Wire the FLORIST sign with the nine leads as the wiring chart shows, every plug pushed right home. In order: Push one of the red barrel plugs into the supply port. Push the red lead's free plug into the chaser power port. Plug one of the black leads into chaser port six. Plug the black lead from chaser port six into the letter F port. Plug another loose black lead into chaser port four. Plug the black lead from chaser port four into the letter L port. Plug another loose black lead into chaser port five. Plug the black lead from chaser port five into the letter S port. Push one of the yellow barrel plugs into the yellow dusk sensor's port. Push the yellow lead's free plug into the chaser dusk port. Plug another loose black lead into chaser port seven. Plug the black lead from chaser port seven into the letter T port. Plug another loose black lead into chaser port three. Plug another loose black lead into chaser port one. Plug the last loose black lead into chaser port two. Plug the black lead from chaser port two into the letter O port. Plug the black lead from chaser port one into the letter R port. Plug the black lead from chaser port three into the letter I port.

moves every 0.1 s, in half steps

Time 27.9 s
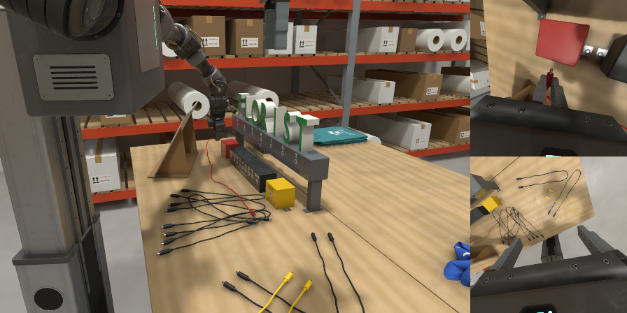C518 R518506415500600500506500400110e492404363 L475612643493590542529543414010e450501587

hold
hold
hold
hold
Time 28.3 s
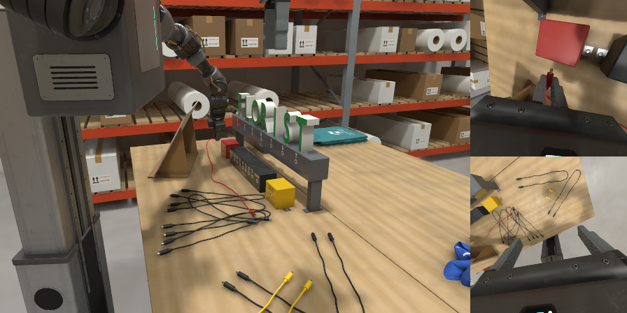C518 R518506415500600500506500400110e492404363 L475612643493590542529543414010e450501587

hold
hold
L498508502
L496516502
L494530503
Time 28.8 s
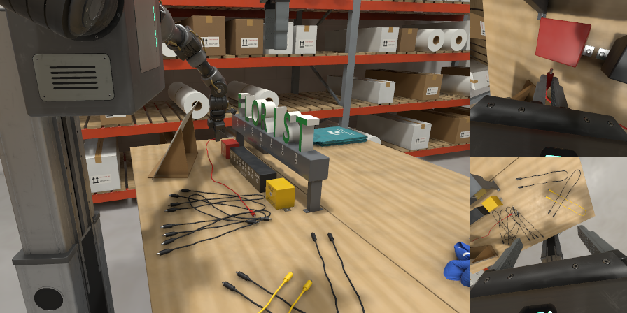C518 R518506415500600500506500400110e492404363 L474613643493590543529543414010e451502587

L494542505
L494550505500500498500
L496548506
L500540506
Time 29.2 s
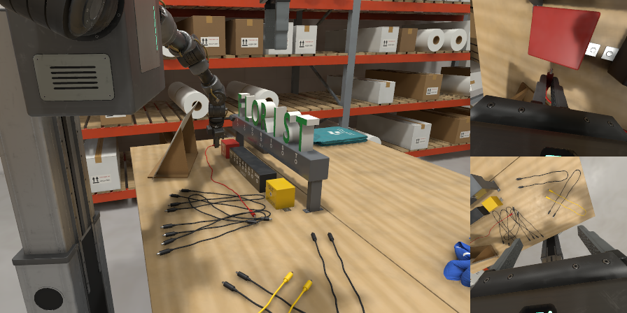C518 R518506415500600500506500400110e492404363 L473623644493590542529542414010e455510584

L506530504
L512520505
L514512503
L516504505
